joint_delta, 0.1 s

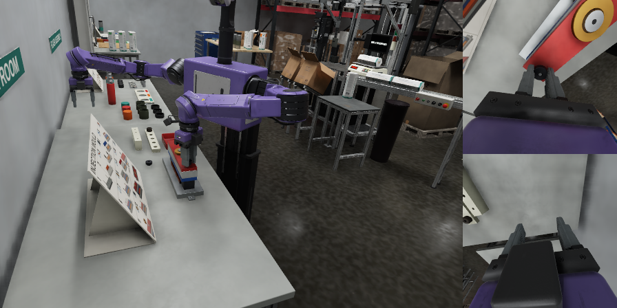R joints 151 101 42 101 -49 -132 -7, 398 -540 180, 0 0 -100, 86 -51 0, 66. L joints 104 48 74 126 -56 -97 -163, 384 132 130, 0 0 -100, -100 -3 0, 25. Torso joints 782. Base. Camera 1070 808 635, -73 -52 -44, -61 79 8

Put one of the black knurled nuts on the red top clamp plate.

R500499499499500501499500 L514495487497502512578512 B500500500
